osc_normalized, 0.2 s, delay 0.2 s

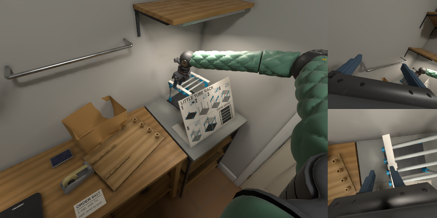R 855 -413 221, 27 10 -96, 35 -93 1, 42. L 621 331 680, 91 -40 -7, -39 -92 6, 110. Base. Head -22 45. Camera 138 -30 811, 65 -26 -71, -37 -93 0

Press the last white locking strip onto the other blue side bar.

[-0.162, 0.244, -0.015, 0.014, -0.036, -0.010, 0.24, -0.001, 0.004, -0.001, 0.000, 0.000, 0.000, -1.00, 0.000, 0.000, 0.000, 0.000, 0.000]
